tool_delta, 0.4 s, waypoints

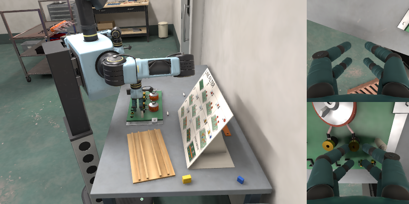R -122 665 1021, 0 100 0, 0 0 -100, 20, tips 18 -21 133, 19 15 131, -19 15 131, -19 -16 131. L -262 565 1431, 0 100 0, 33 0 -94, 25, tips 19 20 131, 19 -20 131, -19 -20 131, -19 20 131. Base. Camera 713, -3 53 85, 100 6 0

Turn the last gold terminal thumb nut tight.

R489486502499500501494t501506498i500500499m500501500r500500500 L502502500500500500500i500500500m500500499r500500500
